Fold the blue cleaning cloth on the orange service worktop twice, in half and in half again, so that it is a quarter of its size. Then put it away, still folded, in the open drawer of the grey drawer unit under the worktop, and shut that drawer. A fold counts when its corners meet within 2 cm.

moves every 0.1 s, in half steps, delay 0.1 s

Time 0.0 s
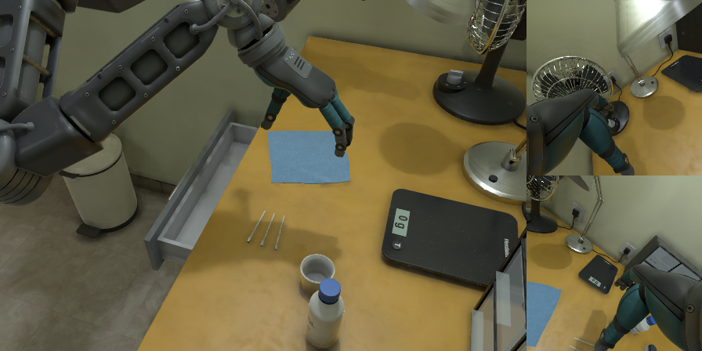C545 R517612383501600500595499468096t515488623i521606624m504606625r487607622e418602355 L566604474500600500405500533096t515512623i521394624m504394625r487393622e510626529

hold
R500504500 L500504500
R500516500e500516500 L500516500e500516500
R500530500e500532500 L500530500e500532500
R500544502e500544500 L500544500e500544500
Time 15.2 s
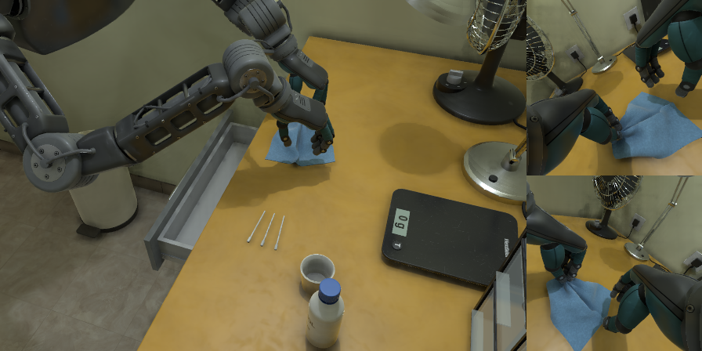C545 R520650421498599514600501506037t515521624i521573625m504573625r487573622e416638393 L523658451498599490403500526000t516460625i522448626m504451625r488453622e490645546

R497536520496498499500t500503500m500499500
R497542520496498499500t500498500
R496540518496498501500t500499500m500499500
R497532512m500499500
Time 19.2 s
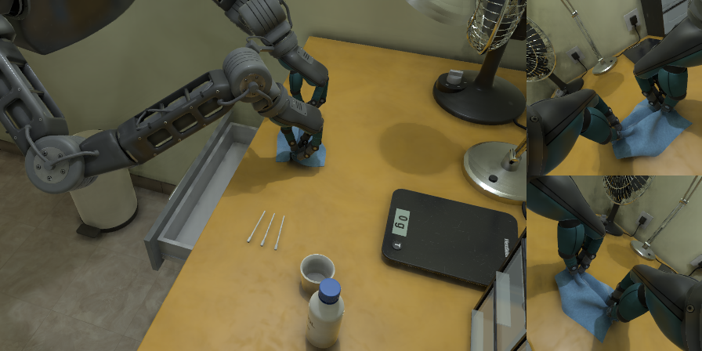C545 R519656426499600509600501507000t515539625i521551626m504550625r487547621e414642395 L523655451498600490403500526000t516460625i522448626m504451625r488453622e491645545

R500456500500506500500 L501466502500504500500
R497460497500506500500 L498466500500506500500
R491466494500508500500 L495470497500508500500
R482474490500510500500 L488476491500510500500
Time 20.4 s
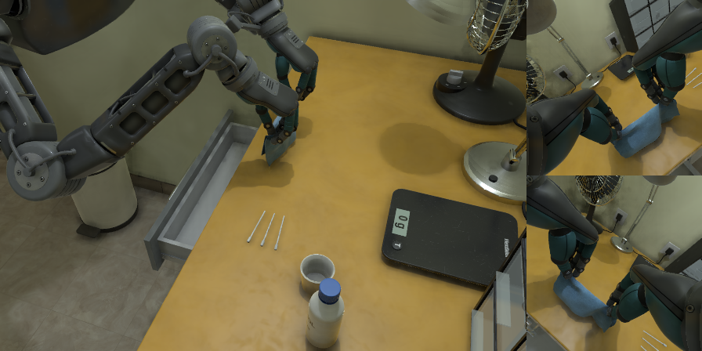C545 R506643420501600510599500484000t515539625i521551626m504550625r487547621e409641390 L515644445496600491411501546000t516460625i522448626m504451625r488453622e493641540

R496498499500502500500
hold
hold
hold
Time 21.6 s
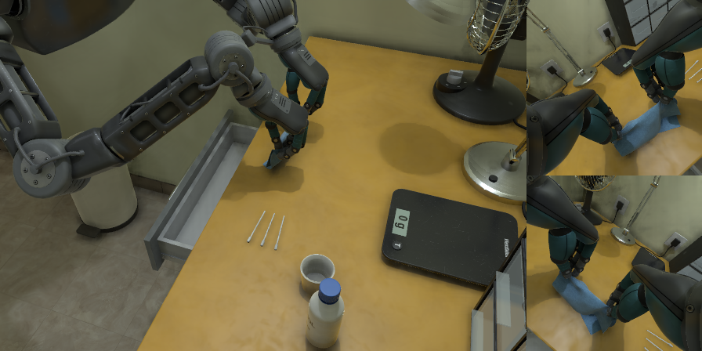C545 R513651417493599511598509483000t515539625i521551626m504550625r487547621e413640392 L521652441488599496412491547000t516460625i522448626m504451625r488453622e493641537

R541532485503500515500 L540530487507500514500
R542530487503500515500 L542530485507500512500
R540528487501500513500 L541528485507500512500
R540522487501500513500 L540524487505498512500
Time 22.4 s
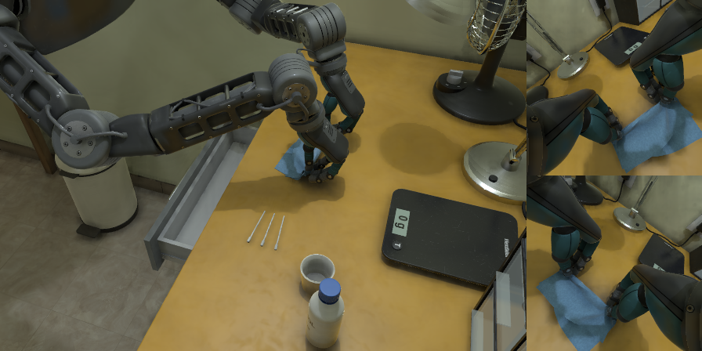C545 R527660412475596514595527484000t515539625i521551626m504550625r487547621e428631399 L536661437473596504415474545000t516460625i522448626m504451625r488453622e495634528

L507502497
hold
hold
L500500500
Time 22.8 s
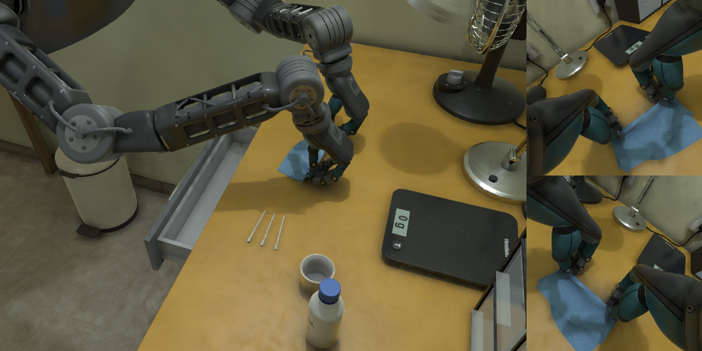C545 R528660412474596514595528484000t515539625i521551626m504550625r487547621e430629401 L537661436471596504415473545000t516460625i522448626m504451625r488453622e495633526

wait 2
R498494501500502500500 L500498500499502498500
R495486503499506496500 L498494501499504496500
R488476505497508493500 L495490503497508493500
R482470508498512489500 L491488502496512493500
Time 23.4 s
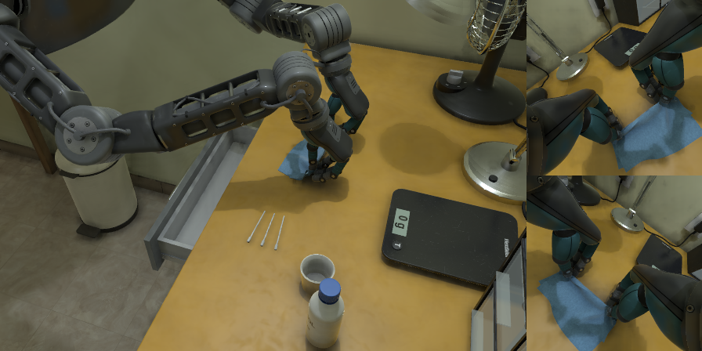C545 R528658412477596514595526481000t515539625i521551626m504550625r487547621e429630400 L537660436474596504415475547000t516460625i522448626m504451625r488453622e495633527

R476464513497516487500 L491486502494516490500
R469466517495520485500e468518478 L491484504492520490500
R464470520495522485500e467520482 L489484504492522490500
R462478522495524486500 L489488504494524492500
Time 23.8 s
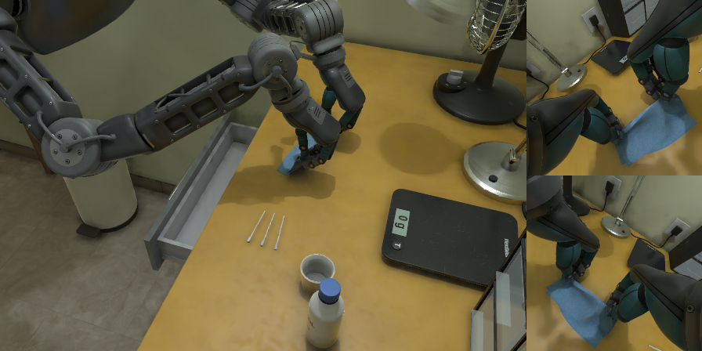C545 R523651415488598514594515469000t515539625i521552626m504550625r487547621e424633397 L535657437481598502420483558000t516460625i522448626m504451625r488453622e496635531

R464484522496524489500 L491490504496524493500
R468490521496522491500 L493492503495524495500
R475494517497518495500 L496494501497518497500
R483496510497512497500 L496498501498512500500
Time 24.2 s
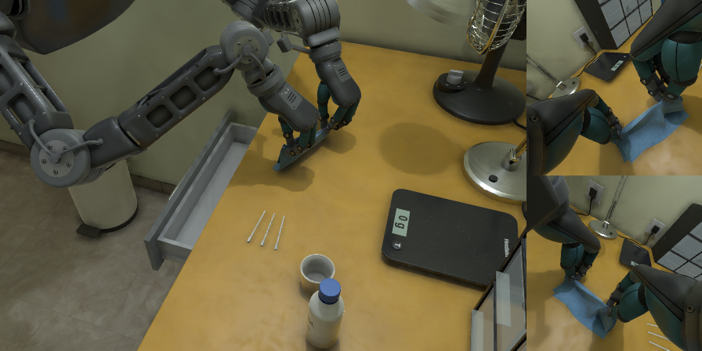C545 R515648420499599512588507452000t515539625i521552626m504550625r487547621e417639395 L533655437486599501431489572000t516460625i522448626m504451625r488453622e496636535

L498498500498506500500
R498500501
hold
hold
R505496497500498500500 L500494502500498500500
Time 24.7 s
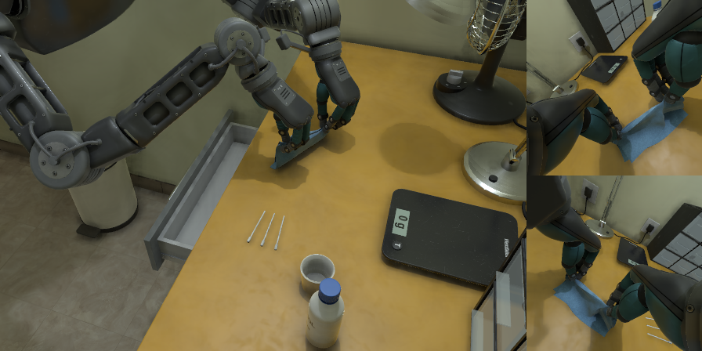C545 R514648420500599511587506450000t515539625i521552626m504550625r487547621e417639395 L533655437486599501433490574000t516460625i522448626m504451625r488453622e496636536

R510492494500494500500 L501488502499494498500
R514486491500488498500 L501476502497488495500
R519482490500484498500 L503470503495484495500
R524480487499482498500 L503464503495480495500
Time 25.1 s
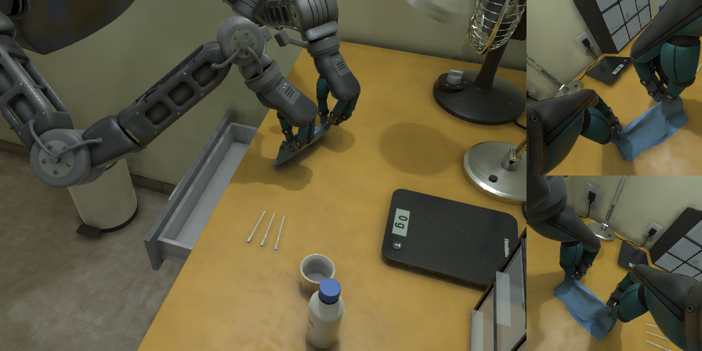C545 R517645419500599511590505457000t515539625i521552626m504550625r487547621e418637395 L533651438488599498428493569000t516460625i522448626m504451625r488453622e496636536

R527478488499480496500 L505464503495478495500
R529480488499478496500 L505464503497478495500
R527482490499476496500 L505466505497478495500
R527484492499478496500 L505468505497480495500
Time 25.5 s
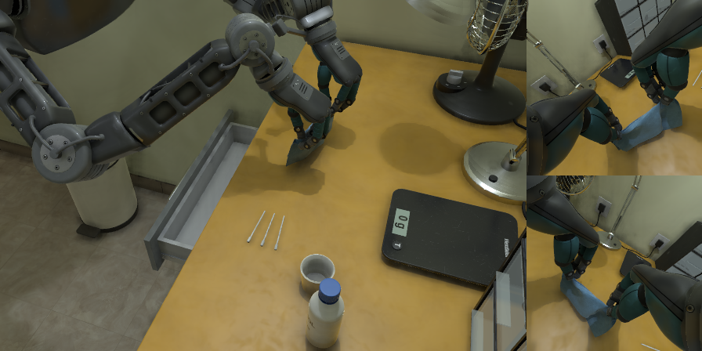C545 R523641416500600510596502471000t515539625i521552626m504550625r487547621e421634394 L535643438493600493418498557000t516459625i522448626m504451626r488453622e497634535

R524486493501480496500 L505474505497480497500
R520490494500486498500 L503480503499484498500
R513494497500490498500 L502486500500490498500
R504496499
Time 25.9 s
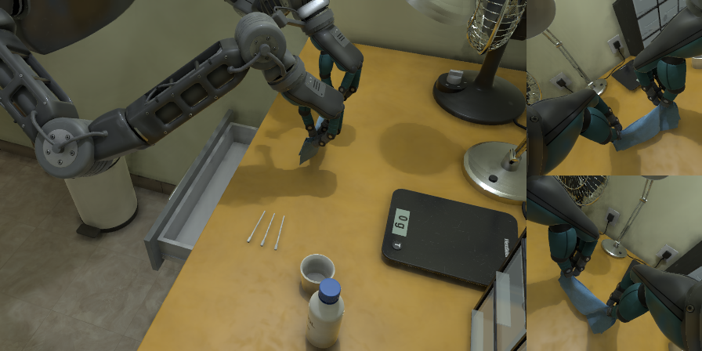C545 R527639415501600510598501481000t515539625i521552626m504550625r487547621e423631394 L536639439495600491412500548000t516459625i522448626m503451626r488453622e497633534

hold
R500500500 L500500502
hold
hold
hold
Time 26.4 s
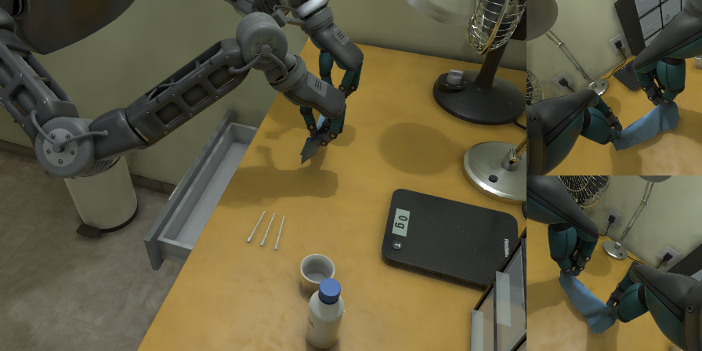C545 R527639415501599510599500483000t515539625i521552626m504550625r487547621e423631394 L536639439496600492412500547000t516459625i522448626m503451626r488453622e498633534

R489502502498500500500 L491502502498500500500
R478504505499500498500 L479502503499500498500
R459510509499500496500 L461506507497500495500e496514518
R446514512499500494500 L446510510497500493500e493520523
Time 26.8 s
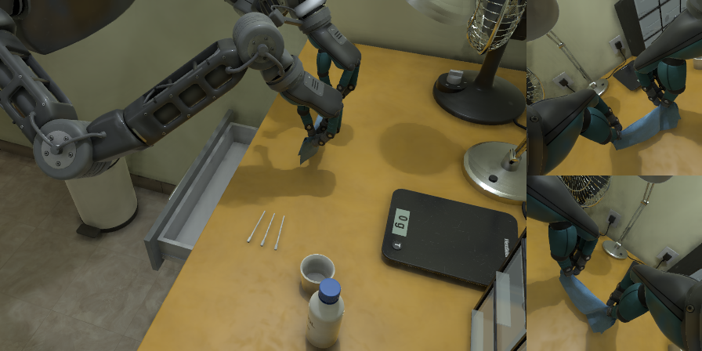C545 R525639416502600509599499483000t515539625i521552626m504550625r487547621e422632393 L534639440496600491412501547000t516459625i522448626m503451626r488453622e497634535

R437518514498500491500 L439514514496500493500e488526526
R437522516498500491500 L437516514496500493500
R439524514500500492500 L443518513497500493500
R446524512499500494500 L450518511497500493500
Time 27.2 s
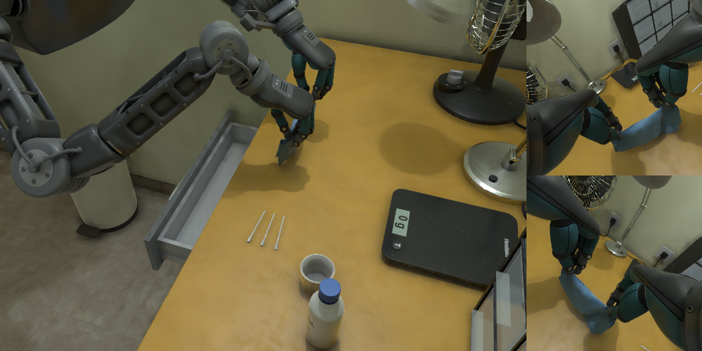C545 R513643418508599508598493483000t515539625i521552626m504550625r487547621e410640390 L522641442502599488412507547000t516459625i522448626m503451626r488453622e495639540

R461518509 L463514508
R474512506 L474510504
R489506504 L489504502
L496500499500500500500
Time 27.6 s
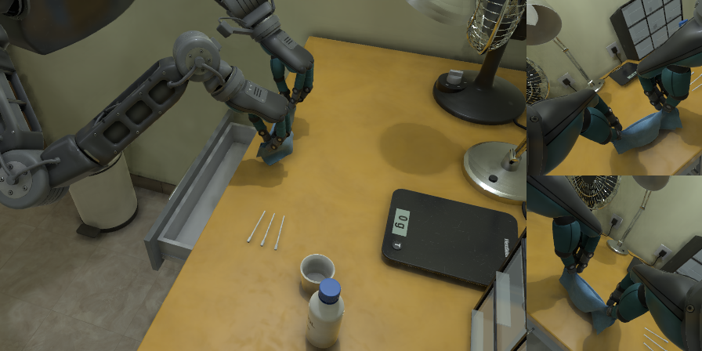C545 R504647420511599508598490483000t515539625i521552626m504550625r487547621e401644388 L514644444505599486412511546000t516459625i522448626m503451626r488453622e492643543

hold
L500500500
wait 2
L502500500
R502500499
hold
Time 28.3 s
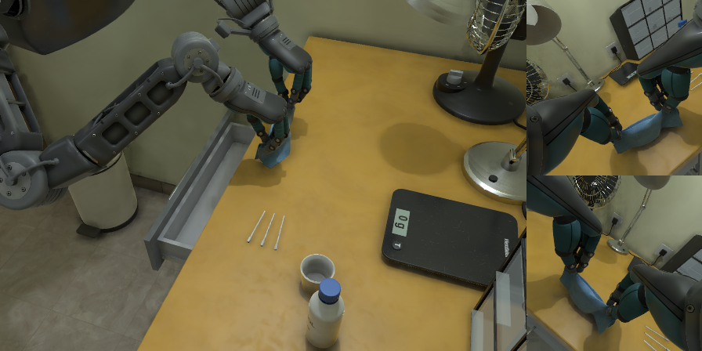C545 R504647420511599508598491483000t515539625i521552626m504550625r487547621e401644388 L514644444505599486412511546000t516459625i522448626m503451626r488453622e492643543

hold
hold
R500500500501500502500 L502500500501500502500
R502500500503500507500 L502500499504500507500
R504500499503500515500 L505500497507500514500
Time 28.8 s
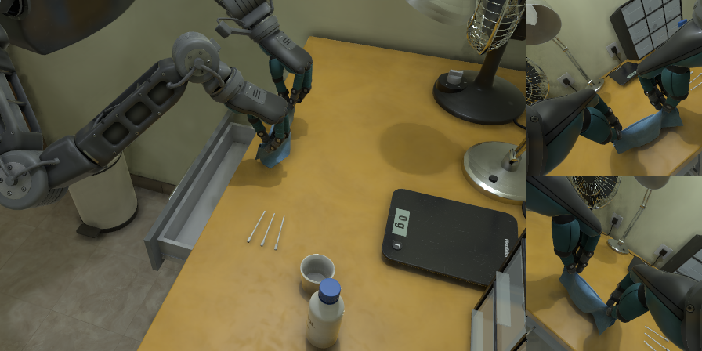C545 R505647420510599508598491483000t515539625i521552626m504550625r487547621e401644388 L514644444504599487412510547000t516459625i522448626m503451626r488453622e492643543

R507500497505500522500 L505500497508500520500
R509502496507500524500 L507500497509500525500
R509502498506500526500 L507500497511500525500
R507502497506500526500 L507502497511500525500
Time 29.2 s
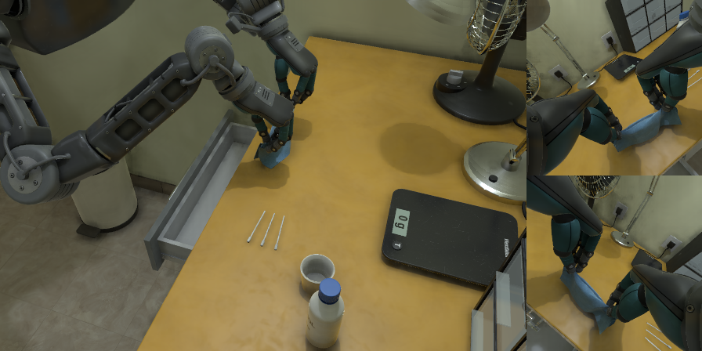C545 R505647420497599512598505482000t515539625i521552626m504550625r487547621e408641389 L514645444491599492412496547000t516459625i522448626m503451626r488453622e493641538

R506500499507500524500 L505502497511500523500
R504502499504500517500 L504502499508500516500
R502502499502500511500 L502500499505500512500
R500502498501500506500
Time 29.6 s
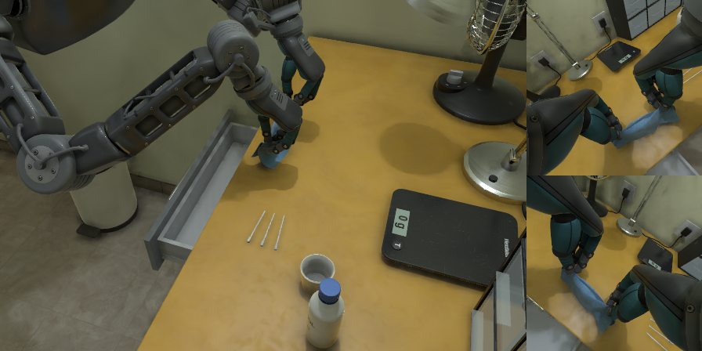C545 R506647420480597516596523483000t515539625i521552626m504550625r487547621e415637391 L515645443475597500414478546000t516459625i522448626m503451626r488453622e493639533

hold
hold
hold
R502504500 L502502500
R502508499500500498500 L502502499499500498500
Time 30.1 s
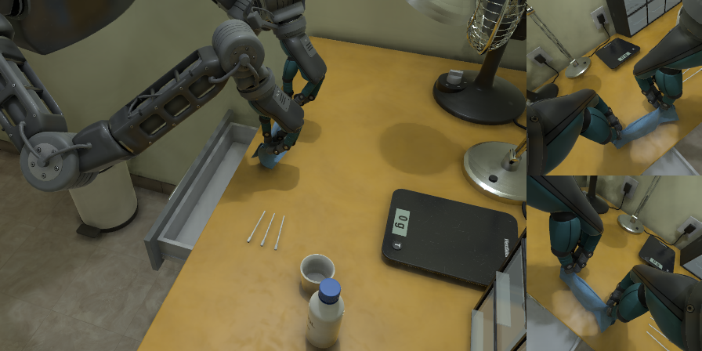C545 R506648420478596516595525483000t515539625i521552626m504550625r487547621e416637391 L515645443473596500414476545000t516459625i522448626m503451626r488453622e493638532

R504514499499500496500e489504493 L505506497497500495500
R505518497498500491500 L503508495496500493500
R505522497497500487500 L503510495495500488500
R504524499498500481500 L503510495493500486500
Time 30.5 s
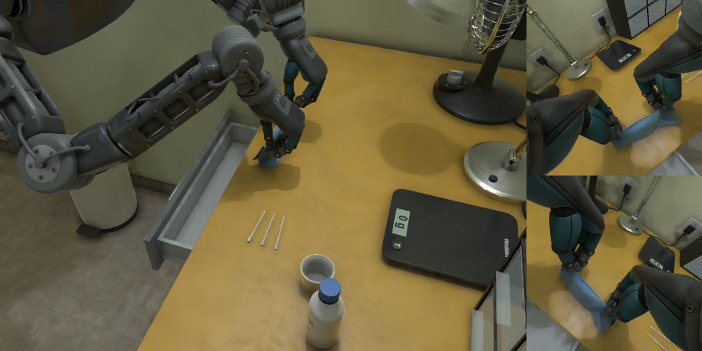C545 R507650419481597515596522483000t515539625i521552626m504550625r487547621e414637391 L516646443476597499414479546000t516459625i522448626m503451626r488453622e493639533

R502524500497500479500 L503512497492500484500
R500522498497500479500 L503514497490500483500
R500522498497500479500 L503514497492500484500
R502520499498500481500 L503514497493500486500
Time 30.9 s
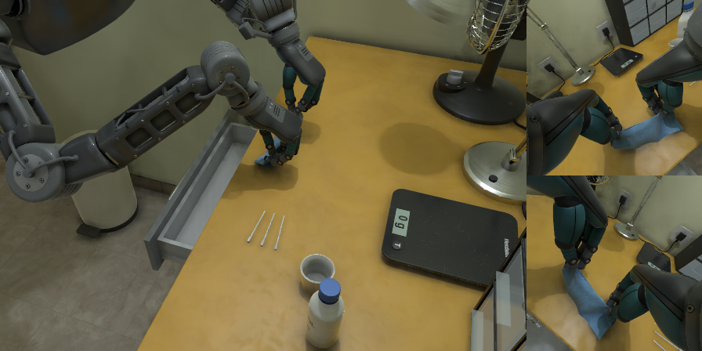C545 R508655419495599513598508483000t515539625i521552626m504550625r487547621e407642390 L517648442487599493412492547000t516459625i522448626m503451626r488453622e492642537

R500514498499500487500 L501510496496500491500
R500508498497500493500 L500506498497500495500
R500504498499500496500 Le503496507
hold
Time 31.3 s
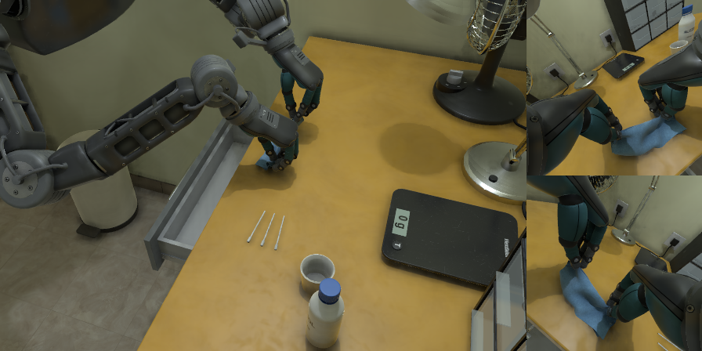C545 R509658419504599512599498483000t515539625i521552626m504550625r487547621e402645390 L517650441494599489412500547000t516459625i522448626m503451626r488453622e491643539

L502500500
hold
hold
hold
R500500500500504502500 L502500499500502500500
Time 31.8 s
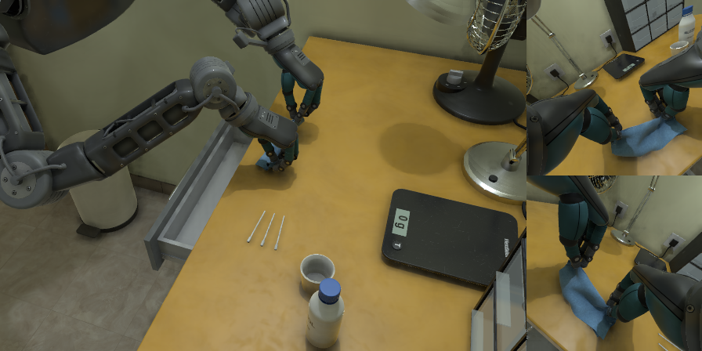C545 R509658419505599512598497483000t515539625i521552626m504550625r487547621e402645390 L518651441494599489412500547000t516459625i522448626m503451626r488453622e492643540

R502500500500506502500 L507500496501506502500
R502500500500512502500 L516502493503514505500
R502500499500516502500 L521504491504520507500
R502500500501520502500 L525508489506522510500
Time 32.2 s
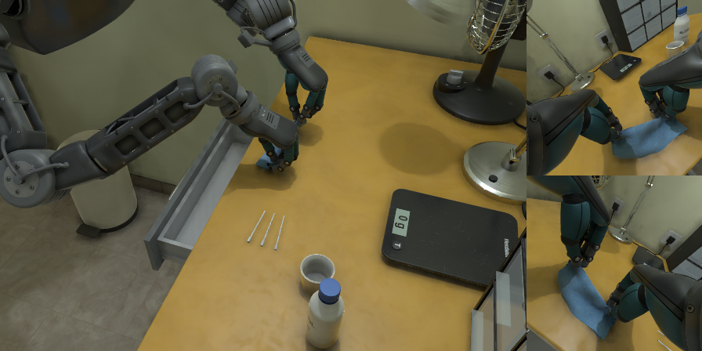C545 R509658418505599511597498475000t515539625i521552626m504550625r487547621e403645391 L520651440490599492416496554000t516459625i522448626m503451626r488453622e493641539

R502500500501522502500 L526510488508524510500
R500502500500522502500 L526516488508524510500
R500502500500522502500 L526520488508524510500
R500502500500520502500 L521522489506524508500
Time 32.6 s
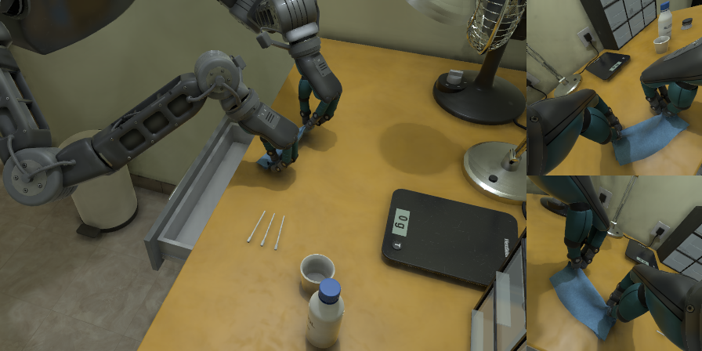C545 R509659418505599511592500460000t515539625i521552626m504550625r487547621e405646393 L525654437482598500427487567000t516459625i522448626m503451626r488453622e495638536

R502502500500520502500 L519524488506522508500
R502502499500518500500 L517524490505518505500
R502502500500516500500 L512522491505516505500
R500502500500512500500 L508516494503512503500
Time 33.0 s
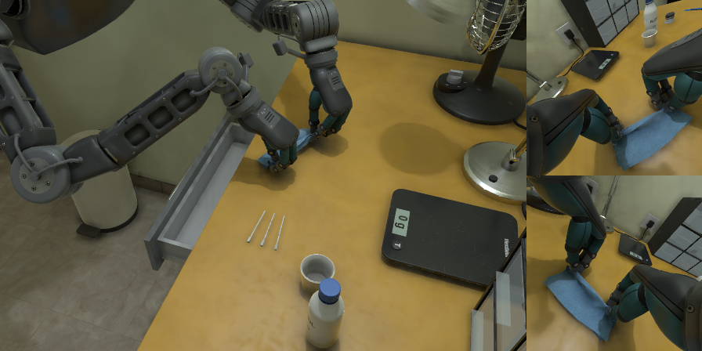C545 R510659418506599511587500450000t515539625i521552626m504550625r487547621e406647395 L528659436479598506437481575000t516459625i522448626m503451626r488453622e496636533

R500502500500508500500 L505510495502508500500
hold
hold
hold
R500502500 L502504500
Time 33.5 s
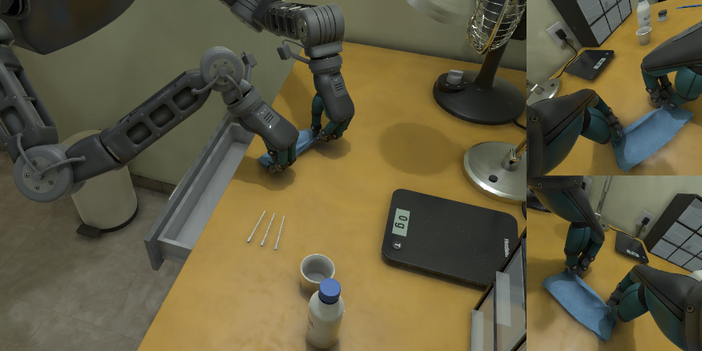C545 R510659418506599511584500446000t515539625i521552626m504550625r487547621e407647396 L529660435478597509441480578000t516459625i522448626m503451626r488453622e496635531

R500504500 L500506500499500498500
R500510500498500501500 L500508500495500495500
R500512500 L500508502494500492500
R500512502 L500506502495500495500
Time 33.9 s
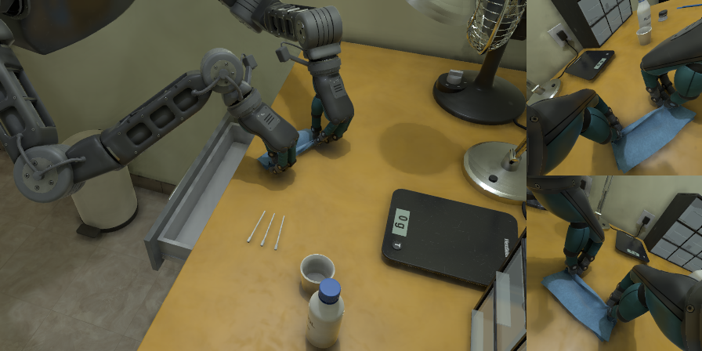C545 R510661418506599510584500446000t515539625i521552626m504550625r487547621e407648396 L529662435481598507441483579000t516459625i522448626m503451626r488453622e495636532

R500508502500500502500 L500506500497500495500
R498506500
hold
R500502500
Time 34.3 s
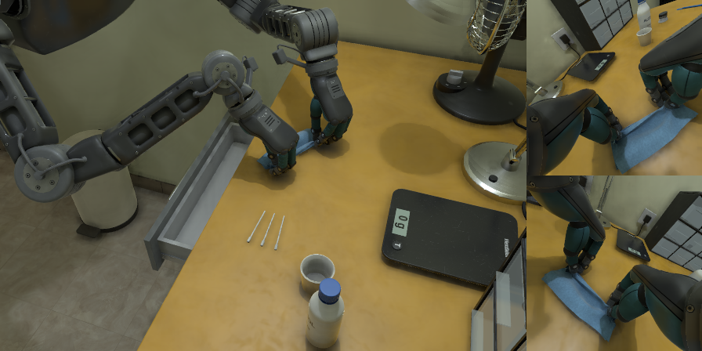C545 R510662418505599509584501446000t515539625i521552626m504550625r487547621e407648396 L530662435484599505440486579000t516459625i522448626m503451626r488453622e495637534

hold
Lt500487495i498509497
R500498500t501506498i499498499m500503500r500505501 L500498500t500493497i499504498m501498499r499495500
R500492500t501495499i500509500m500511500r500510500 L500492502498500500500t500506499i499489501m500489500r500490500
R500480500500498498500t500487500i500510499m500516501r499519500 L501482502496498499500t499515500i500484500m500481501r499481500
R500468500500496498500t500485500i500516500m500514500r500515500 L505472505495494497500t499517501m500485500r500486500
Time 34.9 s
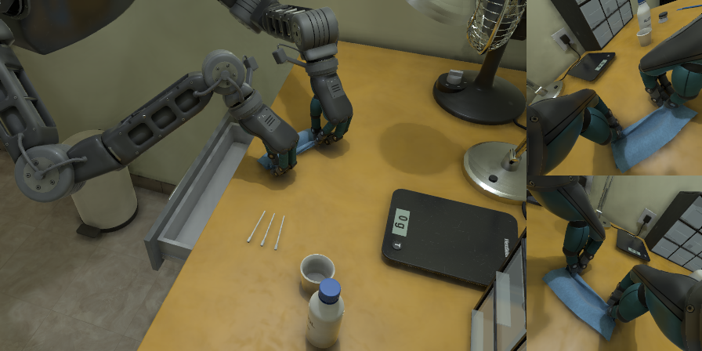C545 R510661418505599509584501446003t515538624i521556625m504557625r487554622e407647396 L530661435484599504440487579000t515460624i521446627m504444625r487446622e495637535

R500458500500488498500i500511500 L510460509493488494500i500488499r501492499
R502456500500480500500t500496500i500506500r501505500 L515454516492482492500i500495499r501495500
R507466506498464500500 L528452527495470488500m500499500
R511478515496450499500 L542456541499460487500
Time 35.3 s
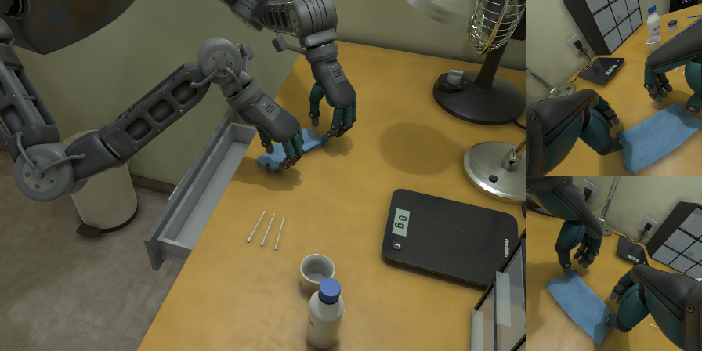C545 R510653419505599510589500455028t515525624i521568625m504568625r488568622e409644394 L532653437488599497432494573028t515475625i521431626m504432625r488433621e496636538

R514488520496442499500 L558456551504450484500
R515492522496436499500 L564460558506444483500
R515494522494434499500 L568462561508440481500
R515496524494434499500 L568462561508440481500e518472502
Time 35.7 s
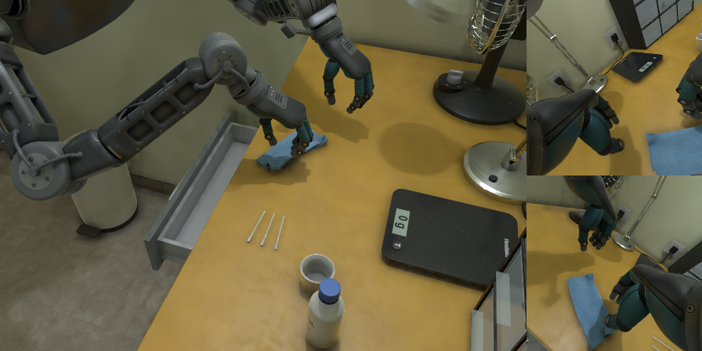C545 R512650422502600508600499491028t515525624i521568625m504568625r488569622e410642392 L543645446499600497412500548028t515475625i521432626m504432625r488431622e498634540

R515496524494434499500 L565464556508444483500
R517496525494432499500 L561466554506448485500
R515496522494434499500 L546474540505462489500
R513494522496440499500 L529484525504474491500
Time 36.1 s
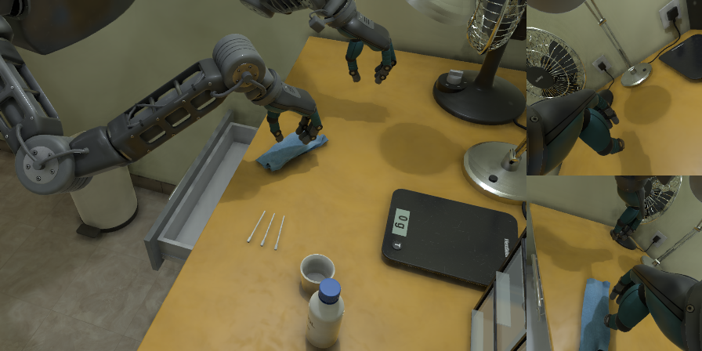C545 R516649428500600503590499544028t515525624i521568625m504568625r488569622e416636391 L558637460511599504401511506028t515475625i521431626m504432625r488431622e502628539

R508496516496456499500 L514494511
R505498512498470500500 L505498503502496499500
R503500505498484500500
hold
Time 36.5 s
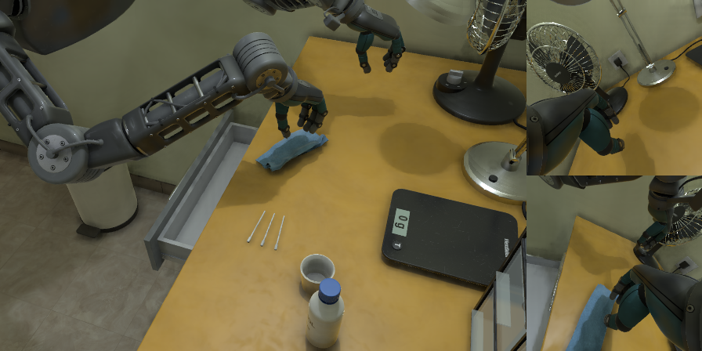C545 R517649430500600500575500566028t515525624i521568625m504568625r488569622e420633392 L561636462514599507401514498028t515475625i521431626m504432625r488431622e502627538

R500500500
hold
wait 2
R499502496503502497500
R498504491508502492500
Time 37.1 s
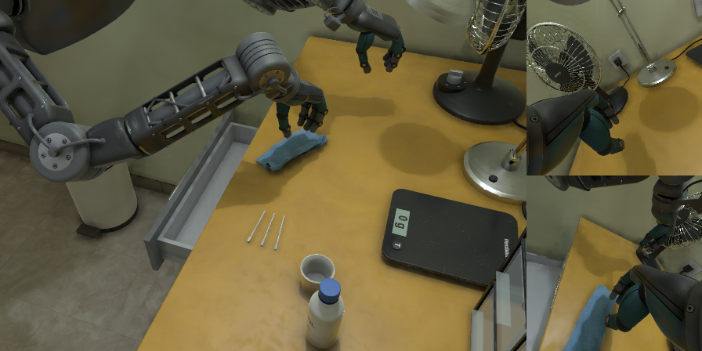C545 R517649430500600500573500568028t515525624i521568625m504568625r488569622e421633393 L561636462514599507401514498028t515475625i521432626m504432625r488431622e502627538

R493506484511502486500
R492508480517504481500
R491510475520504476500
R492512473523504473500
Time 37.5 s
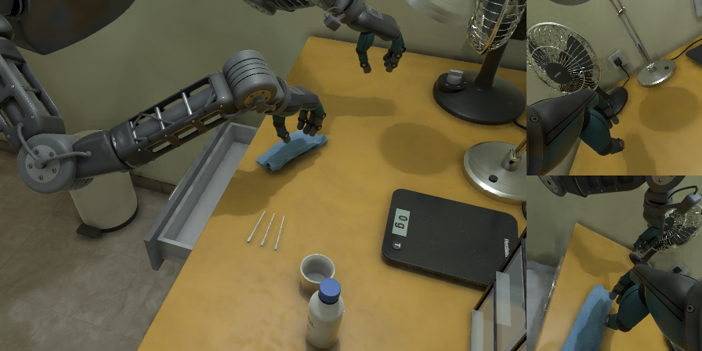C545 R517650427511599510574485566028t515525624i521568625m504568625r488569622e415637391 L561636462514599507401514498028t515475625i521432626m504432625r488431622e502627538

R492512473523506473500
R492512473523506473500
R492512473521504472500
R490514471521504474500
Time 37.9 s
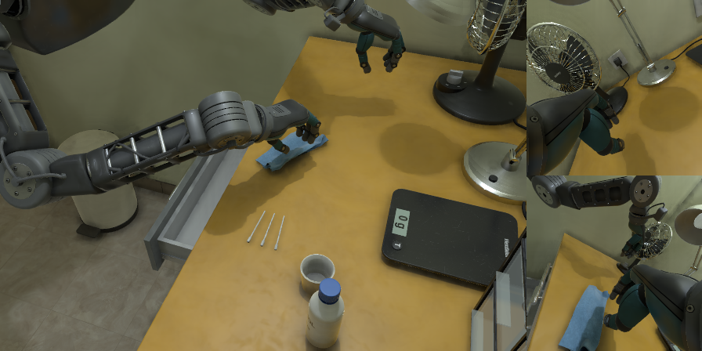C545 R516652422533591526570458558028t515525624i521568625m504568625r488569622e400648391 L561636462514599507401514498028t515475625i521431626m504432625r488431622e502627538

R492514473522506474500
R491514475523506473500
R493514478521506474500
R493512478520504478500
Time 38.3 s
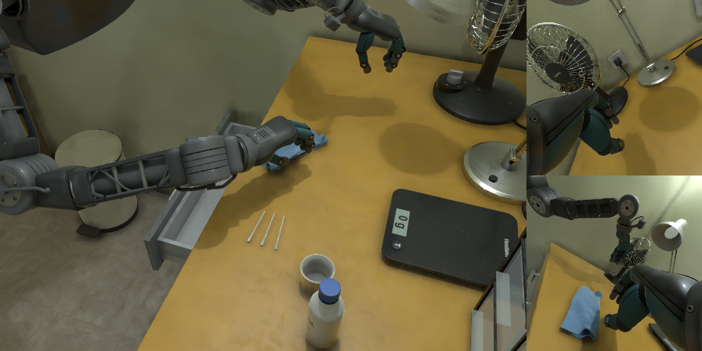C545 R515654417549579536563439549028t515525624i521568625m504568625r488569622e393653395 L561636462514599507401514498028t515475625i521431626m504432625r488431622e502627538

R496510483514504483500 L500500500
R499506487509502488500
R499504494
R500502498502500499500
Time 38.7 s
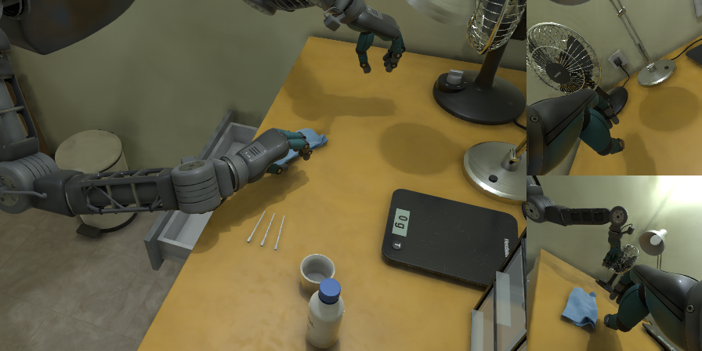C545 R514655414558570542556428541028t515525624i521568625m504568625r488569622e389658400 L561636462514599507401514498028t515475625i521432626m504432625r488431622e502627538

R500500500 L500500500
hold
hold
hold
R498498500495500503500
